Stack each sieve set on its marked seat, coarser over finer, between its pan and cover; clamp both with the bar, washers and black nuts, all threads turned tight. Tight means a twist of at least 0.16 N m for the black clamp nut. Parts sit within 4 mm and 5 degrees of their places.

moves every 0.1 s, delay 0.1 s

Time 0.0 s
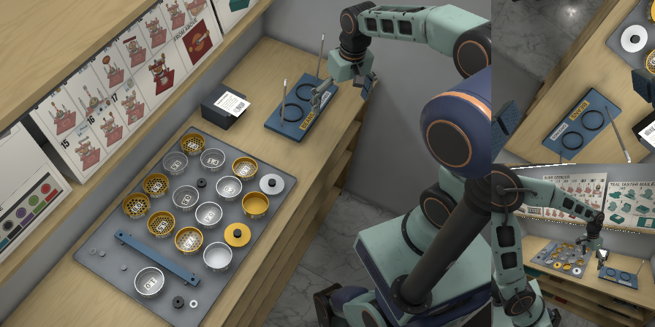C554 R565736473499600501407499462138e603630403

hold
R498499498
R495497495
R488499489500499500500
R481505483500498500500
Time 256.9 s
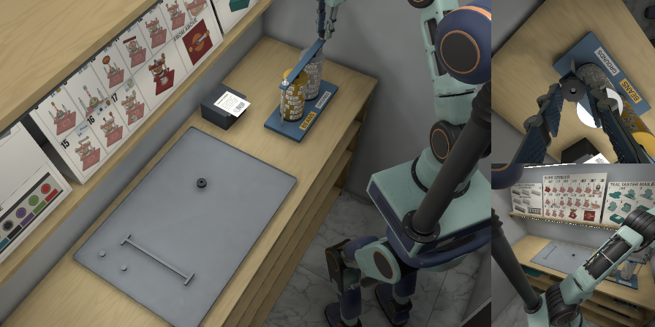C554 R565748569500600500545500410031e609661495

R499499500501555500500
R499499500501555500500
R499499500501556500500
R499499500501556500500
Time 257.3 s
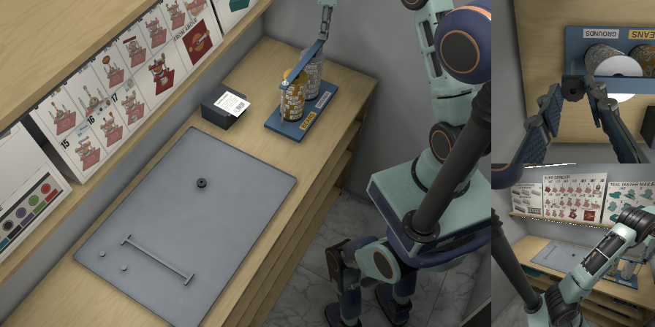C554 R565748569500600500463500407031e604660493

R499499500501555500500
R499499501501555500500
R499499501501556500500
R499499501500556499500
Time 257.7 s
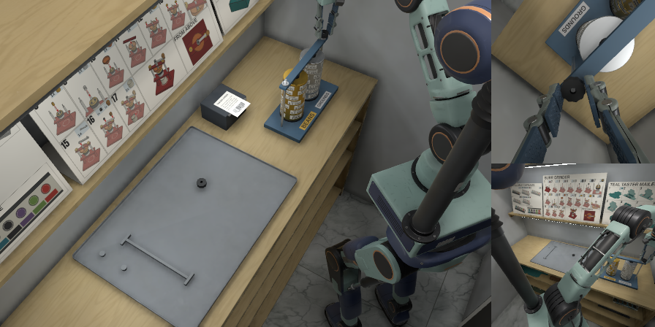C554 R565748568499600500406499465031e600660490

R499499501500556499500
R499499500501555500500
R500499500501556500500
R500498501501555500500
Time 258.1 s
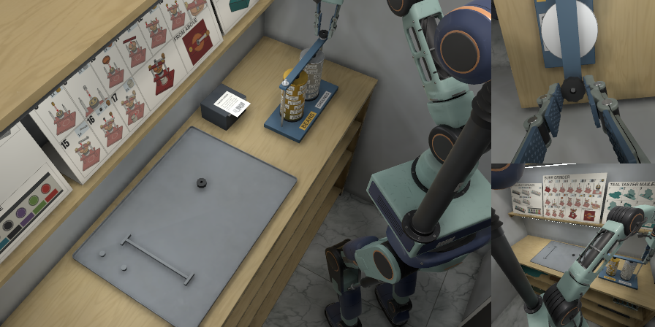C554 R564748569499600500411499547031e595660489

R500498501501555500500
R500498501501556500500
R500498500501556499500
R500498500501555499500
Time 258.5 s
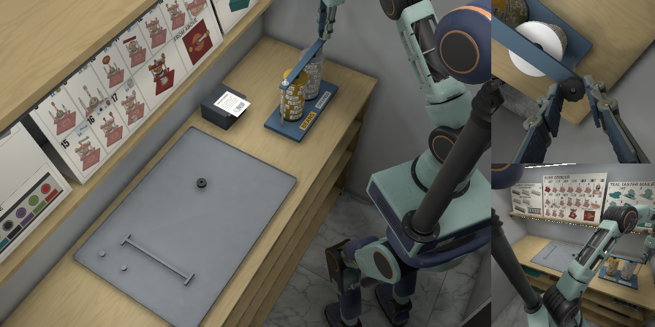C554 R564748569499600500475500597031e591661487

R500498500501555500500
R500498500501556500500
R500498500501553500500
R500498500501547500500
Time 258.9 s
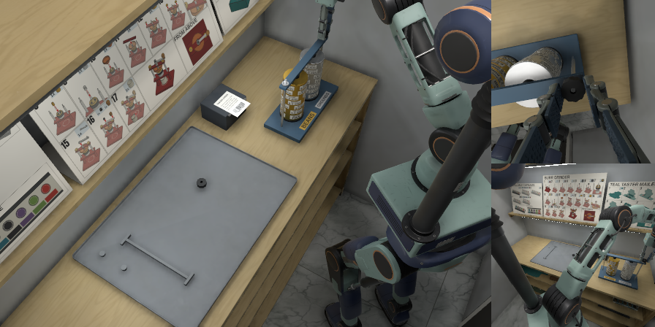C554 R564748569499600500556500583031e586662485

R500498500501534499500
R500498500500515499500
hold
hold
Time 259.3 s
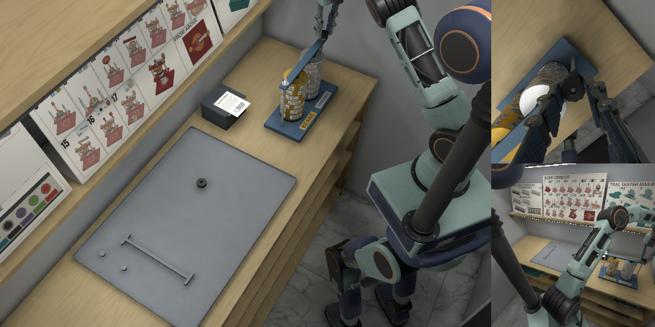C554 R564748569500600500588500547031e584664484

R500498500501500500510
R500498500501500500508
R500498500500500500500
R500500500
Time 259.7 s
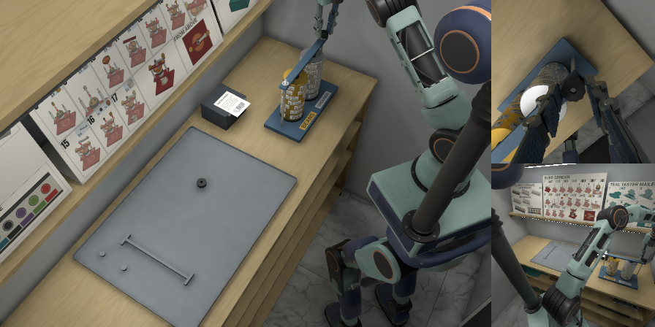C554 R564748569499600501588500547038e584663484

R500501500500497500500
R500501499500483500500
R500500500500466500500
R500500501499454500500
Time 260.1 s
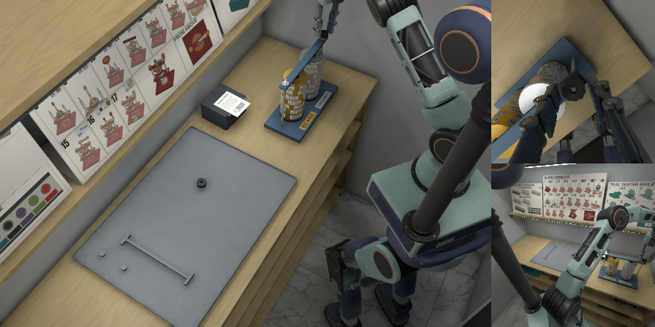C554 R564748569499600501583500556039e584663484

R501500500499448500500
R500501499500445500500
R500500500500444500500
R500500500500444500500
